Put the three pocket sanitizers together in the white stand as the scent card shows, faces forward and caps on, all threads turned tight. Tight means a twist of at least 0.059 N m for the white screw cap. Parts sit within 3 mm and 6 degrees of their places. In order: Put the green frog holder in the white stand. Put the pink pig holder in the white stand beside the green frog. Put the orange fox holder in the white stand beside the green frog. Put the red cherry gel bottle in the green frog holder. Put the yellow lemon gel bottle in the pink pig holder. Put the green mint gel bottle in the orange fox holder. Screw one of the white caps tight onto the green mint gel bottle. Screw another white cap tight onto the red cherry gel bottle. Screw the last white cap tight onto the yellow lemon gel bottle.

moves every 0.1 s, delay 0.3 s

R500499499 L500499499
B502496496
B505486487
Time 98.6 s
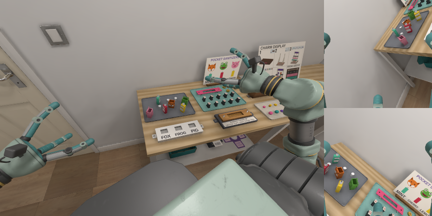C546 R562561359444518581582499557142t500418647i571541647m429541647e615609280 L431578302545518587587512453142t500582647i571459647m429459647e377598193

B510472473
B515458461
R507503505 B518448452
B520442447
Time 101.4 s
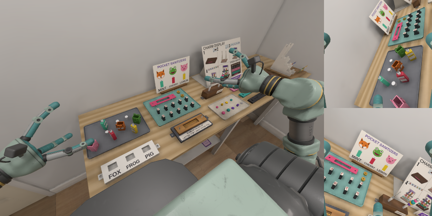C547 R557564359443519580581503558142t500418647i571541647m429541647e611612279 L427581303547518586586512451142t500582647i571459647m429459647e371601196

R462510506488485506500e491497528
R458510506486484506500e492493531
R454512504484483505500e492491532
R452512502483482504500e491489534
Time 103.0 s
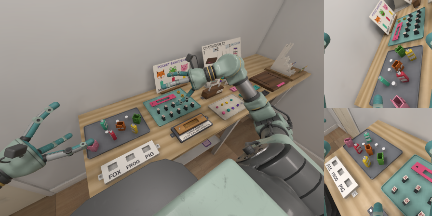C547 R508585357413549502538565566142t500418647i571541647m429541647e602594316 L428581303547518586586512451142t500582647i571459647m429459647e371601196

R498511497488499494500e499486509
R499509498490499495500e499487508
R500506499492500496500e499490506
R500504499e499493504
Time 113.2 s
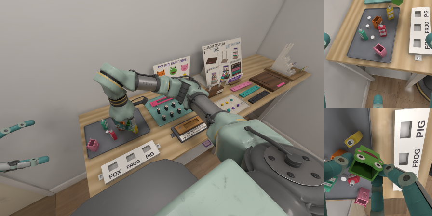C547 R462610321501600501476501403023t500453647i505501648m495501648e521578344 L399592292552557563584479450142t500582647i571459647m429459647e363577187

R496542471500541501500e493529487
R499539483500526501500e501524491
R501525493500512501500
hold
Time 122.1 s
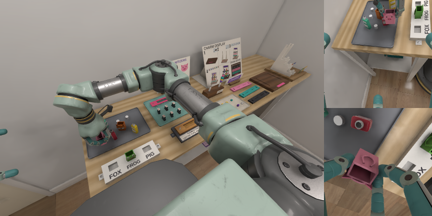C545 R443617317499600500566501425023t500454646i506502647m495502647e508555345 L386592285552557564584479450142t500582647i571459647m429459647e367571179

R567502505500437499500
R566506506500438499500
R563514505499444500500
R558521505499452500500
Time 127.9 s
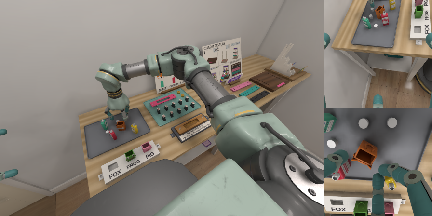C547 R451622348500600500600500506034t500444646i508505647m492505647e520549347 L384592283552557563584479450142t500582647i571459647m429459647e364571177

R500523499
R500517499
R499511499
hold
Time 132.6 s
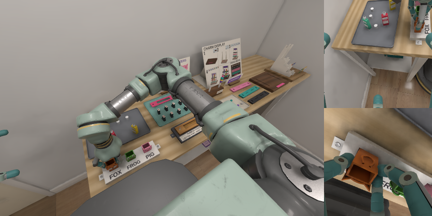C545 R453632301500600499586500551023t500453646i506501647m495502647e506556344 L386593285552557564584479451142t500582647i571459647m429459647e367571179

R501505500
R501504500
hold
hold
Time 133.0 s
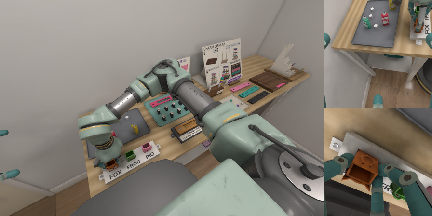C545 R453634302500600499586500551023t500453646i506501647m495501647e506558344 L386593285552557564584479451142t500582647i571459647m429459647e367571179

Rt500490500i500502500m499502500
Ri502503500m498503500
Rt500490500i502503500m498503500
Rt500490499i503503500m498503500
Ri501501500
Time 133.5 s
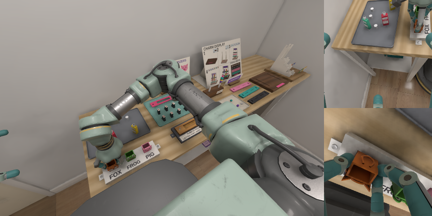C545 R453635302500600499586500551029t500447646i507503647m493503647e506558344 L386593285552557564584479451142t500582647i571459647m429459647e367571179

Rt500495500i501501499m499501499
Rm500500499
Rt500499501
Rt500498501
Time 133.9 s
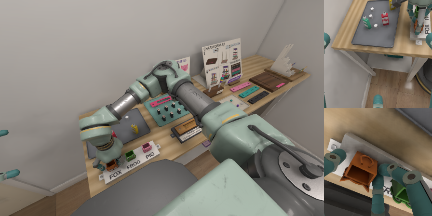C545 R453635302500600499586500551038t500438646i509505647m491505647e506558344 L386593285552557564584479450142t500582647i571459647m429459647e367571179

hold
Rt500497500
Rt500497500
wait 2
R503496500t500516500i514508500m486508500
R504492501500501501500t500520500
R503482502500504501500
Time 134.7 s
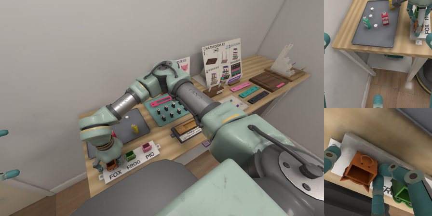C545 R453635302500600499586500551042t500433647i509505646m492505646e506558344 L386593285552557564584479451142t500582647i571459647m429459647e367571179

R501472505500510500500t500511499
R496461512500524500500t500512499
R491455522500538499500t500512500
R486459534500549499500t500512500
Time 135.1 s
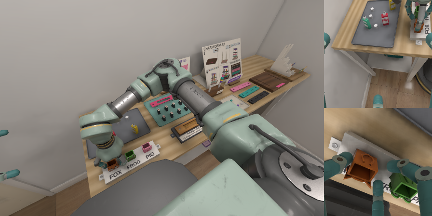C545 R453630302500600499588501547049t500453647i522513646m479512646e508555345 L386593285552557564584479451142t500582647i571459647m429459647e367571179

R483467543500554499500t500511500
R480479549501556500500t500501500i498499500m501499500
R479487551501556500500t500502499i494496498m506497498
R480497550501552500500t500504500i501500500m499500500
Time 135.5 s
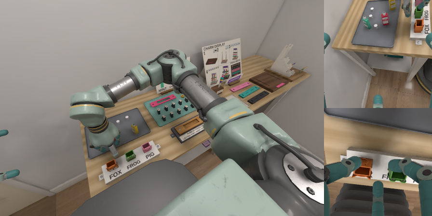C545 R448616314500600499600500491040t500468646i523513646m478513646e510549346 L386593285552557564584479451142t500582647i571459647m429459647e367571179

R482506546501545500500t500504500i502501500
R487514534501531500500t500503501i503502501
R492517521501518500500t500499500i499500500m501500500
R497514509t500504499i494497498m506497498
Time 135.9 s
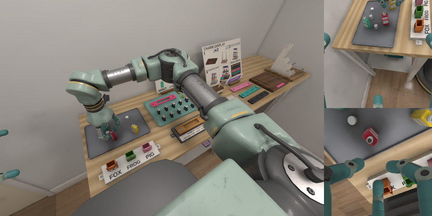C547 R440615327500600499581499441036t500471646i521512646m479512646e509550343 L384593283552557563584479450142t500582647i571459647m429459647e364572177

Rt500501500i499500500m501500500
Rt500505499i496498499m504498499
Rt500501500i504502501m496502501
hold
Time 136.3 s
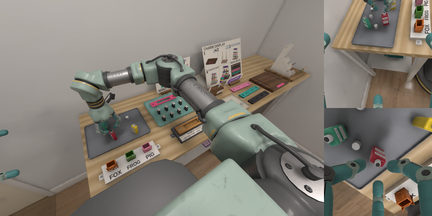C546 R437619334500600500571500429031t500473646i519511645m481511645e507553345 L384592285552557564584479450142t500582647i571459647m429459647e365570179

Rt500499501i504502501
R502503499t500503501i497498501m503498501
R502510499i497498501m503498501
R502515499t500505500i496498500m504498500
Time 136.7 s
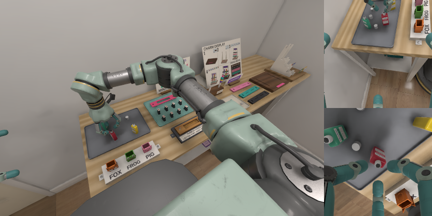C545 R439620335500600500571500429035t500474646i522513646m478513646e508554345 L386593285552557564584479451142t500582647i571459647m429459647e367571179

R501516500t500505500i495497500m505497500
R501512500t500505500i495497500m505497500
R501507499t500505500m505497500
Rt500505500i495497500m505497500
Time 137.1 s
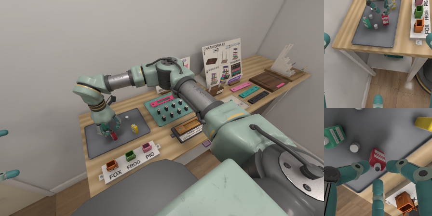C545 R439625335500600500571500430024t500480647i517510647m483510647e508557345 L386593285552557564584479451142t500582647i571459647m429459647e367571179

Rt500505500i495497500m505497500
Rt500505500i495497500m505497500
Rt500505500i495497500m505497500
Rt500501500i498499499m502499499
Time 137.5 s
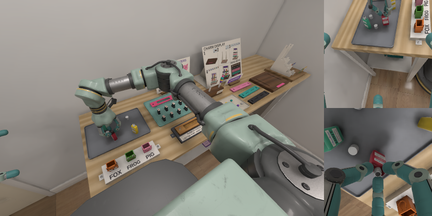C545 R439627334500600500571500430013t500485647i513507647m487507647e508558345 L386593285552557564584479450142t500582647i571459647m429459647e367571179

R502499500t500504498i493496496m507496496
R503492499500496500500t500506496i491495494m509495494
R506477496500490500500
R513464488500476500500
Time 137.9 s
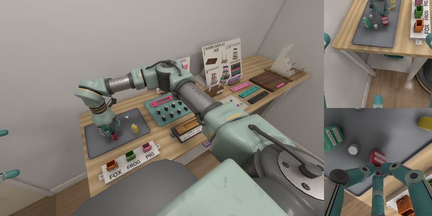C545 R439626334500600500571500430010t500487647i511506647m489506648e508558345 L386593285552557564584479451142t500582647i571459647m429459647e367571179

R523458477500458501500t500506497i491495495m509495495e516471506
R534463467500444500500t500507497i490495495m510495495
R541472460500436500500t500508496i489494494m511494494
R545481457500435500500t500509496m512494493
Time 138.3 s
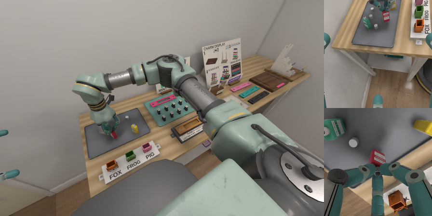C546 R440616331500600500585500448008t500488646i510505646m490505647e509550346 L384592285552557564584479450142t500582647i571459647m429459647e365570179

R546489456500436500500t500510495i488493493m513493492
R542497460500447499500i487492492m514493491
R534504467500464499500
R523506478499481499500
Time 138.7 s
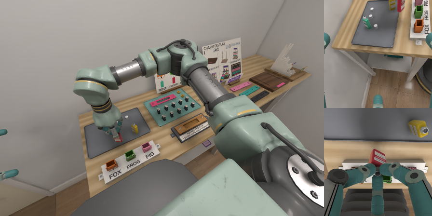C547 R456609313499600501596501527007t500488646i510505646m490505646e518542346 L384592283552557563584479450142t500582647i571459647m429459647e364571178

R513504488
hold
hold
R501499499
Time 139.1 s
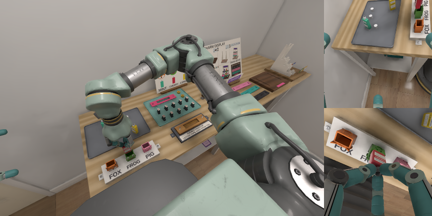C547 R464611306500600500587500550007t500488646i510505646m490505646e520541346 L384592284552557563584479450142t500582647i571459647m429459647e364571178

R501499499500500500500
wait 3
R502501498501501500500
R502503498m513493493
R502505498501501500500
R501505499
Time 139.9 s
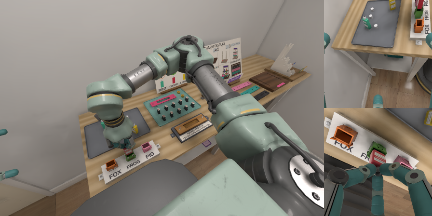C547 R464611306500600500587500550007t500488646i510505646m490505646e520541346 L384592283552557563584479450142t500582647i571459647m429459647e364571178

R501506499
R501506500
R502506500
R502506500
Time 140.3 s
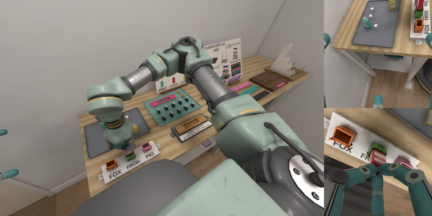C547 R464613305500600501587499549007t500488646i510505646m490505646e519543346 L384592283552557563584479450142t500582647i571459647m429459647e364571178

R502506500
R501506500
R501505499
R501505499
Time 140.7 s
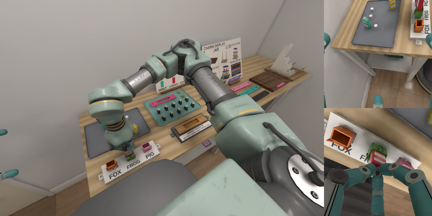C547 R464615305500600501587499549007t500488646i510505646m490505646e519544346 L384592283552557563584479450142t500582647i571459647m429459647e364571178

R501505499
R501506500
R501506500
R502506500
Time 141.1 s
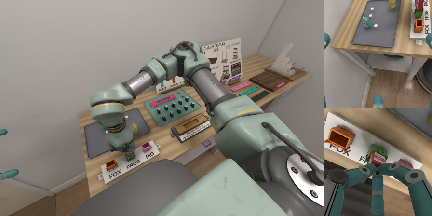C547 R464618305500600501587499549007t500488646i510505646m491505646e519546346 L384592283552557563584479450142t500582647i571459647m429459647e364571178

R502506500m512492492
R502506499
R501506499
R501506499
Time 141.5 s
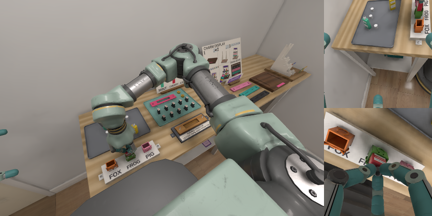C547 R464620306500600501587499549007t500488646i510505646m490505646e519547346 L384592283552557563584479450142t500582647i571459647m429459647e364571178

R501506500
R501506500
R501505500
R502504499
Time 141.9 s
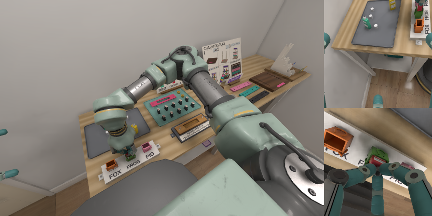C547 R464623305500600501587499549007t500488646i510505646m490505646e518549346 L384592283552557563584479450142t500582647i571459647m429459647e364571178

R502502499
hold
R501499500
hold
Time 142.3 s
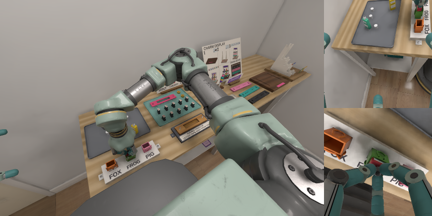C547 R464624305500600501587499549007t500488646i510505646m490505646e518550346 L384592283552557563584479450142t500582647i571459647m429459647e364571178

hold
hold
hold
hold
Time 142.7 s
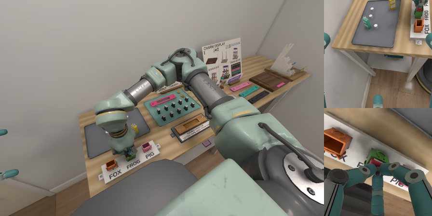C547 R464624306500600501587499549007t500488646i510505646m490505646e518550346 L384592284552557563584479450142t500582647i571459647m429459647e364571178

R502498499t500505497i493496496m506496496
R502496500500501500500t500500499i499500500m501500500
R502488506500504500500t500498500i501501500m499501500
R501479514500511501500t500497500i503501500m498501500
R500476531500526501500t500497500i503502499m497502499
R500478545500541501500t500492500i507504500m492505500
R501485556500552500500t500489500i510507500m489507500
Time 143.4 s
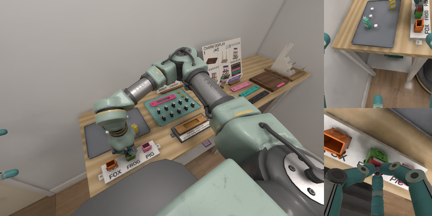C547 R464620308500600501590500543011t500485646i512506647m489506647e520548347 L384592283552557563584479450142t500582647i571459647m429459647e364571178

R501491560500556500500
R501498559499554500500
R500502555500548501500
R500508543500534501500
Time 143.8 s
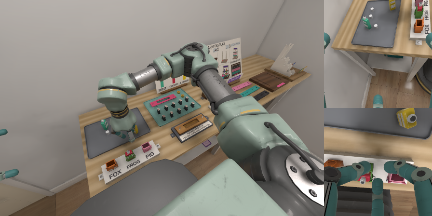C547 R464616324500600501600500494031t500476646i520511646m480511646e529547349 L384592284552557563584479450142t500582647i571459647m429459647e364571178

R501511529501520500500
R502510515501509500500
hold
hold
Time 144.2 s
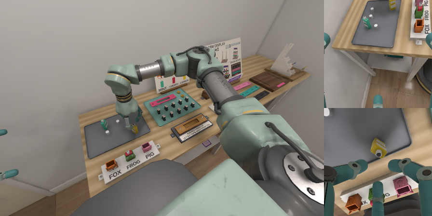C547 R463618340500600500587500450036t500474646i522513646m477513646e533551349 L384592283552557563584479450142t500582647i571459647m429459647e364571177

R501499500
hold
hold
R501506499t500504500i496498500m504498500
R501513499
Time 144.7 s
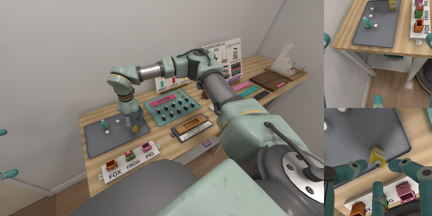C547 R463620342500600501585500448036t500474646i522513646m477513646e533552349 L384592283552557563584479450142t500582647i571459647m429459647e364571177

R501518499499500500500i496498500m504498500
R501516499t500504500i496497500m504498500
Rt500504500i496497500m504498500
R502504499i496497500m504498500
Rt500504500i496498500m504498500
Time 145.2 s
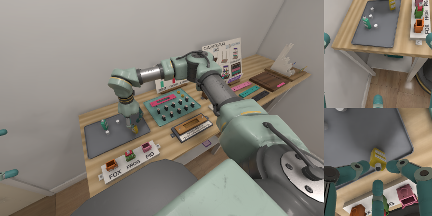C547 R463624342500600500585500448028t500478646i519511646m481511646e533555349 L384592283552557563584479450142t500582647i571459647m429459647e364571177

Rt500504500i496498500m504498500
Ri496498500m504498500
Rt500504500i496498500m504498500
Rt500504501i496497500m504497500
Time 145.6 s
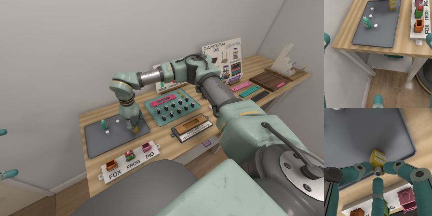C547 R463626341500600500585500448018t500482646i514508647m485509647e533556349 L384592283552557563584479450142t500582647i571459647m429459647e364571177

Ri496497500m504497500
Rt500502500i499500500m500499500
R501497499t500503498i494497497m506497497
R502488498500496500500t500507496i490495494m510495494
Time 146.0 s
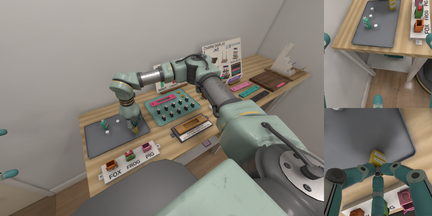C547 R463626341500600500585500448010t500487647i511506647m489506647e533556349 L384592283552557563584479450142t500582647i571459647m429459647e364571177

R504475495500489500500i489494493m511494493
R511463486500474501500t500509496i488493493m512493493
R519458474500459500500t500510495i487492493m512493493
R527464463500448500500t500511495i487492493m513492493
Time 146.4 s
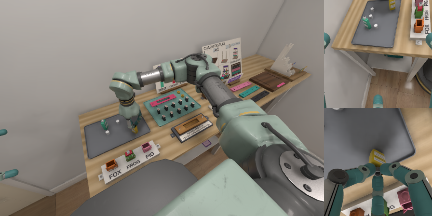C547 R463623341500600500587500452008t500488646i510506646m490506646e533554349 L384592284552557563584479450142t500582647i571459647m429459647e364571177

R531473455500444500500t500511494i486492492m514492492
R533485453500446500500
R532493455500451500500
R527501463500465500500
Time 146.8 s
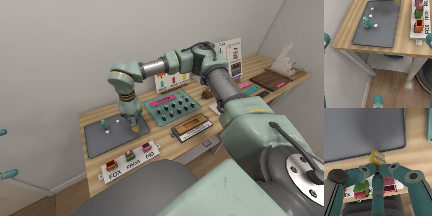C545 R473612340500600500600500494007t500488646i509505647m490506646e541543357 L388593290552557564584479450142t500582647i571459647m429459647e368572184

R519505473499479500500
R511505485499491500500
R506503493
hold
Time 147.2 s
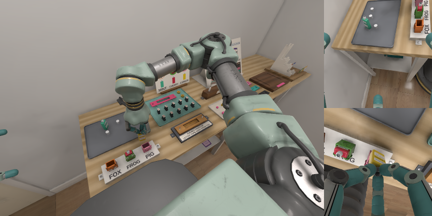C547 R479610318499600501589500545006t500488646i509505647m490506646e541540349 L384592283552557563584479450142t500582647i571459647m429459647e364571178

hold
hold
hold
R502500499501499499500
